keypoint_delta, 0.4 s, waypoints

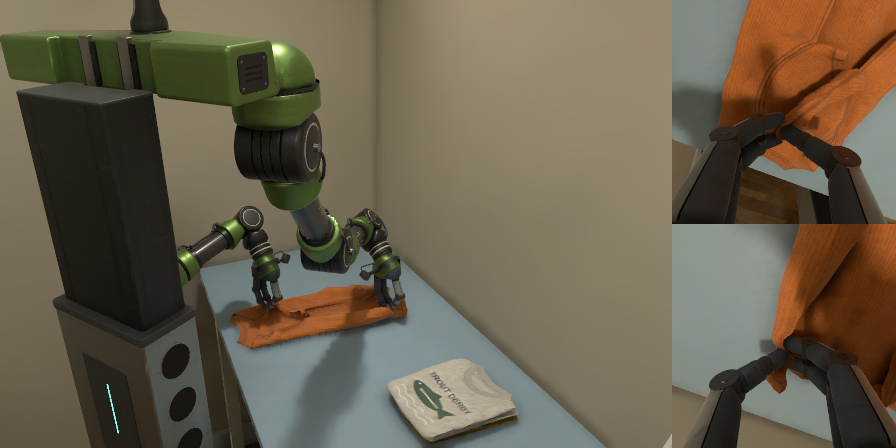R 126 853 1400, 11 98 -15, -61 19 77, 0, tips 0 -3 141, 12 7 145, -12 8 144. L -209 832 1392, 0 100 0, 68 0 -73, 0, tips 0 5 141, 12 -8 145, -12 -7 144. Base. Camera 1693, -1 39 92, 100 3 0

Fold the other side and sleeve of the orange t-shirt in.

R491499520500501502500501502t500516491i500483492m500484493 L500508508498500497498500497t500484491i500515492m500514492 B500500500
